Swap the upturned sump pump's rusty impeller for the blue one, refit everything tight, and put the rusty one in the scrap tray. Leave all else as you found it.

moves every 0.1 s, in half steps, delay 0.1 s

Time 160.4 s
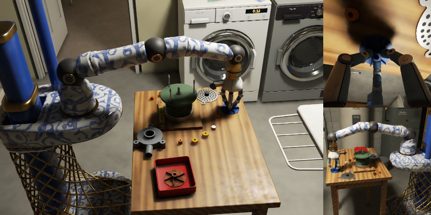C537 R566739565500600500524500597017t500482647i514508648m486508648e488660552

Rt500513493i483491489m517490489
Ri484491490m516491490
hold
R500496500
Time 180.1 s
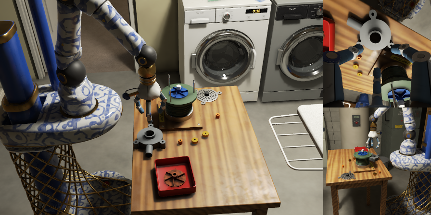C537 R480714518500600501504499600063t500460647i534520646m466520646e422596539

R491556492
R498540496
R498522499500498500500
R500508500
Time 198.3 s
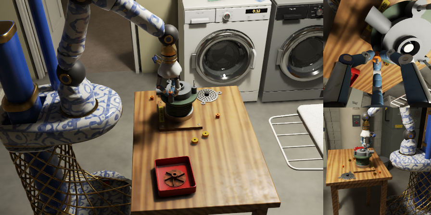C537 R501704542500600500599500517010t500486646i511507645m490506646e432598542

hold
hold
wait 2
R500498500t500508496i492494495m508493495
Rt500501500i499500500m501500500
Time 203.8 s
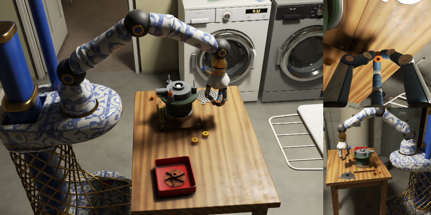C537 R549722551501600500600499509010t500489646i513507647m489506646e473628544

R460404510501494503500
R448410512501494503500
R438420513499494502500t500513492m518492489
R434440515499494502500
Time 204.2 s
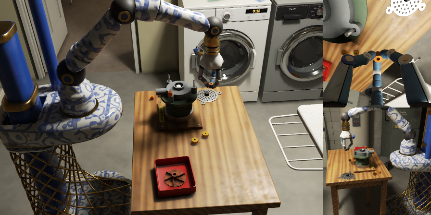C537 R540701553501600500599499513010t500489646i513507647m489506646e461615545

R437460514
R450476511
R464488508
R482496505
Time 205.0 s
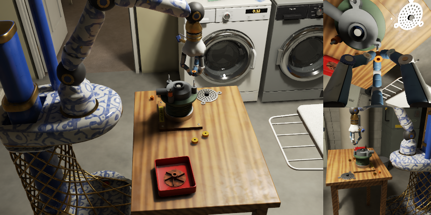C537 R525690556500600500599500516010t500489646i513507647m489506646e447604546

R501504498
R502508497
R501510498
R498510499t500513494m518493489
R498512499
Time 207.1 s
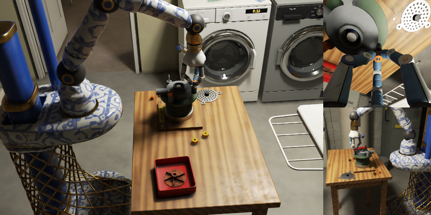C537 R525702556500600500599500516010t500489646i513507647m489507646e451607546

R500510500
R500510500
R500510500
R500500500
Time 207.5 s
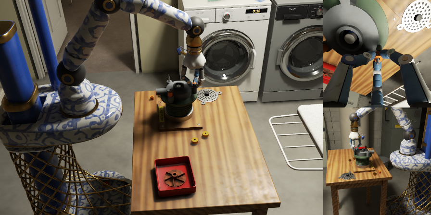C537 R525704556500600500599500516010t500488646i513507647m489507646e451607546

hold
hold
hold
hold
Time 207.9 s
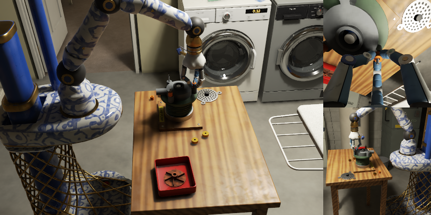C537 R525704556500600500599500516010t500488646i513507647m489507646e451607546

hold
R500498500t501512494i481490488m516494491
Rt500505497i491495495m508497496
Rt500499500i500500501m499500500
Rt500499500i501500500
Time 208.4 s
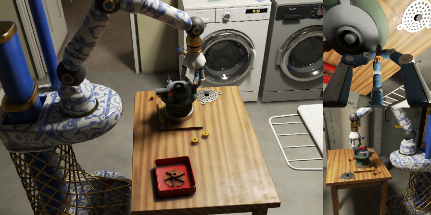C537 R525704556500600500599500516011t500488646i513507647m489507646e451607546

Rt500499500i501501500m499501500
R500496500t500498500i501501499m499501500
R500482500t500496499i503502499m497502499
R496464502500498500500t500489500i508505499m492505500
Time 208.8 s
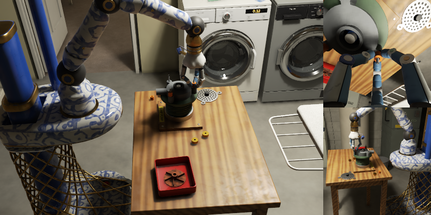C537 R525703556500600500599500516015t500485647i515508647m487508646e451607546

R481448512i507504500
R461442525500498500500i504503500
R439452540500496500500
R423470551500492500500
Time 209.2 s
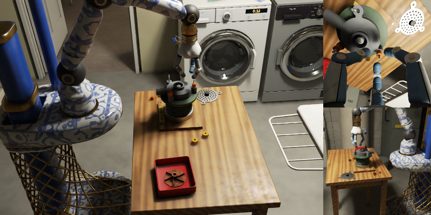C537 R519692560500600500598500518033t500475647i522512646m480512646e444603547

R417488556499490502500m499500500
R416500558499488502500
R417516556501486503500
R419532553501486503500
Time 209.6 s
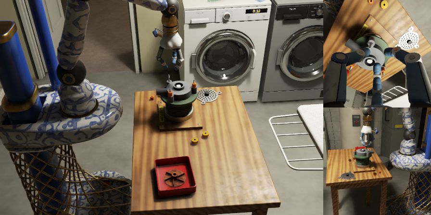C537 R501690573501600499597499526033t500475647i521513646m479512647e430597550

R427548548502488501500
R437564543500488500500
R449576536500488500500
R458586528502488501500
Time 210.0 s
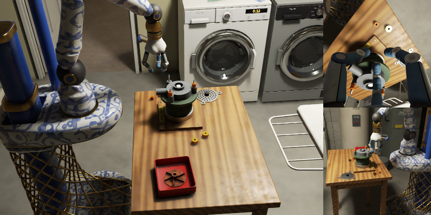C537 R486702583501600499594500535034t500475647i521513646m478512647e423596552

R468594520502488501500
R479594515502488501500
R487586509502492501500
R492572505500496500500
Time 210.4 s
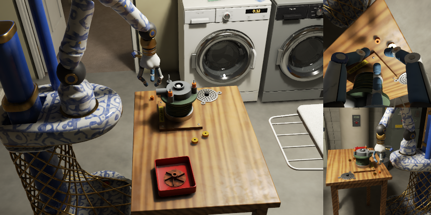C537 R480723588500600500590500543034t500475647i521513646m478512647e433599555

R496554502
R499534502501498498500
R500516500
hold
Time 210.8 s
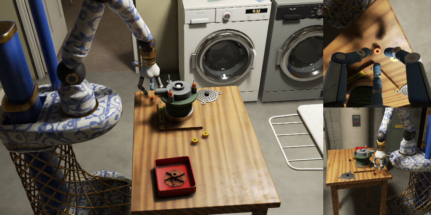C537 R479733588500600500589500545034t500475647i521513646m478512647e442603559

hold
R500510500t500503500i498499500m502499500
R500522500t500505500i496498500m504498500
R502528501t500505500
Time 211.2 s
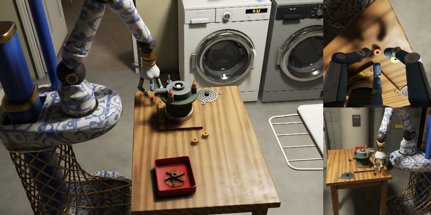C537 R479735588500600500589500545032t500476647i521512646m479512647e443604559

R500528500t500505500i496497500m504498500
R500524500t500505500i496497500m504498500
R500516500t500505500i496497500m504498500
Rt500505500i496498500m504497500
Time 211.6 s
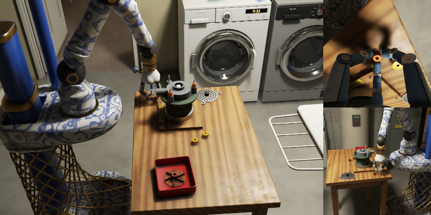C537 R479741588500600500589500545020t500483647i516509647m484510647e448607562

Rt500505500i496498500m504497500
Rt500505500i496498500m504497500
Rt500501499i499499499m502499499
R500500500t500506496i492495495m509495495
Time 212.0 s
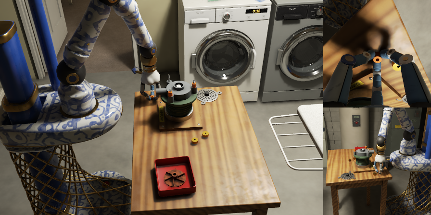C537 R479741588500600500589500545013t500487647i513508647m486508648e448607562

Rt500512493i485491490m516491490
Rt500515492i481489488m519489488
Ri483490489
hold
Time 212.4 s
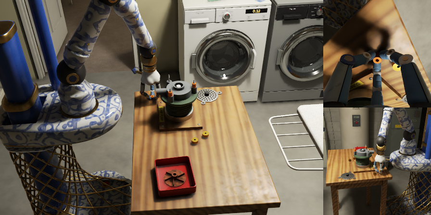C537 R479742588500600500589500545010t500488646i511506645m487507646e448607562

R500496500i484491490
R500480500
R501460498
R502434497
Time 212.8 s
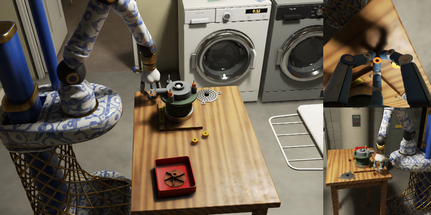C537 R479738588501600500589500545010t500488646i511506645m487507646e447606562

R504410493
R509398489
R517398485499500502500
R527400477
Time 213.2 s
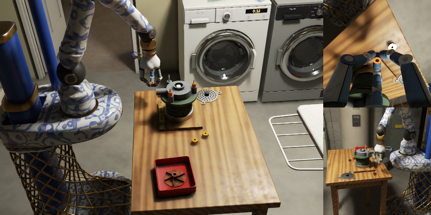C537 R481719586501600500589499545010t500488646i511506645m487507646e434599555

R534404469
R542412460
R552422452
R555442450
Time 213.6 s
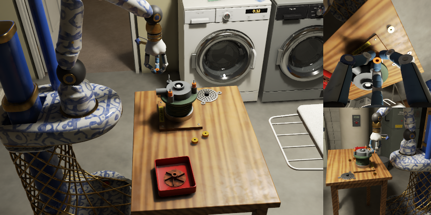C537 R489698579500600500589500545010t500488646i511506645m487507646e423595551

R553462450
R541478462i484492491m519489488
R528488475
R515496488
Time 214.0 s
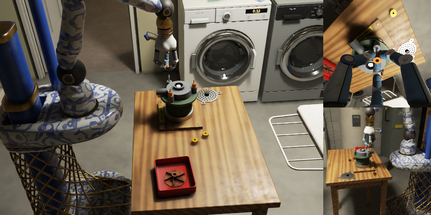C537 R498691570500600500589500545010t500488646i511506645m487507646e425596549

hold
R501500498
hold
hold
R498504499
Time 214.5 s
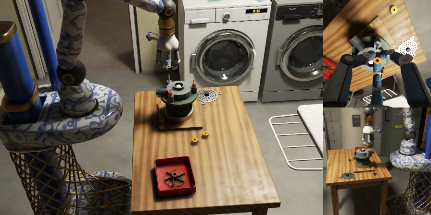C537 R500690568500600500589500545010t500488646i511507645m487507646e427596549

R497508501
R498508499
R500510500
R500510500
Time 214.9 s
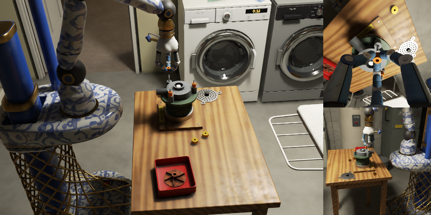C537 R499692568500600500589500545010t500488646i511507645m487507646e427596549

R500510500
R500512500
R500512500
R500510500
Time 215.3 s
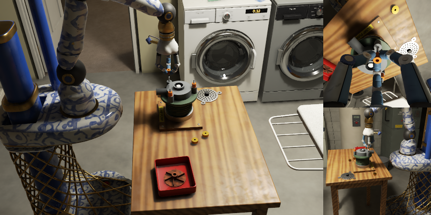C537 R499695568500600500589500545010t500488646i511507645m487507646e428597549

R500510500
R500510500
R500510500
R500510500
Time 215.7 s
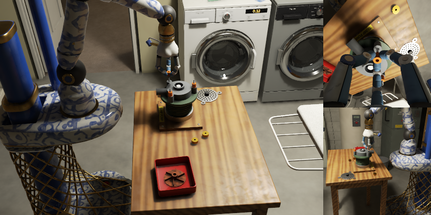C537 R499697568500600500589500545010t500488646i511507645m487507646e429597549

R500512500i484492491m520489487
R500512500
R500510500
R500510500
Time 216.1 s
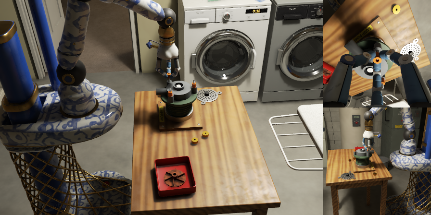C537 R499700568500600500589500545010t500488646i511507646m487507646e430597549

R500510500
R500512500
R500512500
R501510498
